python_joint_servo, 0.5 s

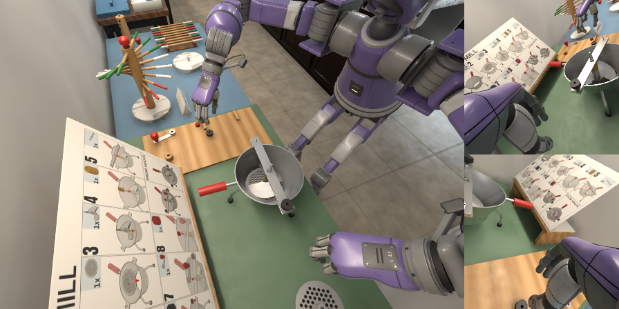R joints 127 64 -92 109 -103 57 -154, 560 -227 929, 1 1 -100, 93 38 1, 37, tips 15 20 125, 24 73 126, 7 73 125, -10 41 66. L joints 124 50 -71 63 105 -79 -39, 631 292 1008, 0 0 -100, -61 79 0, 26, tips 15 -27 125, 23 -67 126, 6 -67 125, -10 -40 66. Torso joints 338. Base. Camera 823 220 1448, -35 -44 -83, -78 63 0
right.servo_j([2.224, 1.125, -1.607, 1.899, -1.796, 0.996, -2.680])
right.gripper.move(0.037)
right.move_thumb(0.015, 0.020, 0.125)
right.move_index(0.024, 0.073, 0.126)
right.move_middle(0.007, 0.073, 0.125)
right.move_ring(-0.010, 0.041, 0.066)
left.servo_j([2.163, 0.865, -1.236, 1.092, 1.829, -1.386, -0.681])
left.gripper.move(0.026)
left.move_thumb(0.015, -0.027, 0.125)
left.move_index(0.023, -0.067, 0.126)
left.move_middle(0.006, -0.067, 0.125)
left.move_ring(-0.010, -0.040, 0.066)
torso.move(0.338)
base.move(0.000, 0.000, 0.000)

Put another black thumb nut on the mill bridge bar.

right.servo_j([2.112, 1.154, -1.694, 1.875, -1.895, 0.829, -2.685])
right.gripper.move(0.038)
right.move_middle(0.006, 0.073, 0.125)
right.move_ring(-0.010, 0.041, 0.065)
left.servo_j([2.164, 0.865, -1.236, 1.093, 1.828, -1.386, -0.680])
left.move_thumb(0.015, -0.026, 0.125)
left.move_ring(-0.010, -0.040, 0.065)
